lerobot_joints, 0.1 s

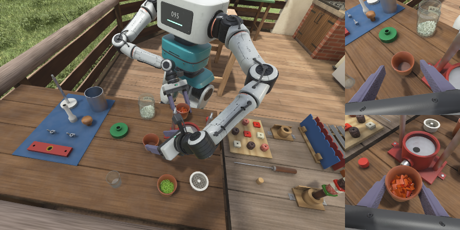R joints 62 1 -103 106 -152 52 51, 292 234 57, 20 67 -71, 95 -32 -4, 70. L joints 78 55 -95 60 138 -75 82, 529 297 114, 0 -71 -71, -100 0 0, 87. Torso joints 380. Base. Camera 764 568 670, -51 -44 -74, -70 71 6
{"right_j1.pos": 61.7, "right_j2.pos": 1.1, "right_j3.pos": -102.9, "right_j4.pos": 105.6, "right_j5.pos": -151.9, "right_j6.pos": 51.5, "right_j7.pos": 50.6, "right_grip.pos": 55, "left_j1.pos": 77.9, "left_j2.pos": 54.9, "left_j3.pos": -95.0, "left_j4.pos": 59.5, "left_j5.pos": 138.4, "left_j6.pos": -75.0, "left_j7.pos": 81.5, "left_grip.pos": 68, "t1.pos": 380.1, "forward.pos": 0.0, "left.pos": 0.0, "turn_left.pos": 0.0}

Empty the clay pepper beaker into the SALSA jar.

{"right_j1.pos": 62.3, "right_j2.pos": 0.5, "right_j3.pos": -97.1, "right_j4.pos": 109.9, "right_j5.pos": -148.9, "right_j6.pos": 60.5, "right_j7.pos": 59.3, "right_grip.pos": 43, "left_j1.pos": 77.9, "left_j2.pos": 55.0, "left_j3.pos": -95.0, "left_j4.pos": 59.6, "left_j5.pos": 138.4, "left_j6.pos": -75.0, "left_j7.pos": 81.6, "left_grip.pos": 68, "t1.pos": 380.1, "forward.pos": 0.0, "left.pos": 0.0, "turn_left.pos": 0.0}
